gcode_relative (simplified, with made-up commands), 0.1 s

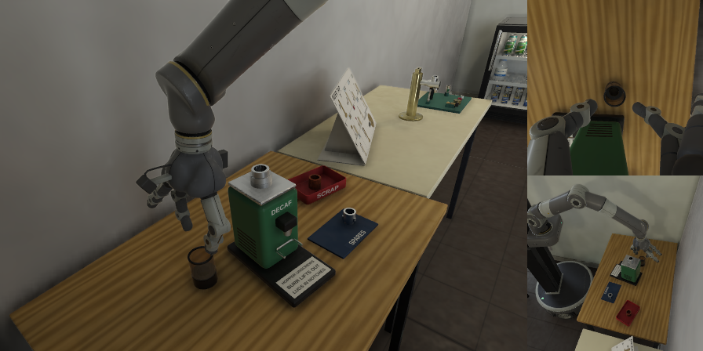R 754 -114 129, 9 8 -99, 90 -43 5, 60, tips 0 -43 176, 30 125 157, 0 41 178, -30 125 157. Camera 420 292 544, 36 -78 -51, -92 -39 -6

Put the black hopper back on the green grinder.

G91 G1 X1.3 Y1.3 Z-5.9 A-1.4 B1.3 C1.3 S60.8
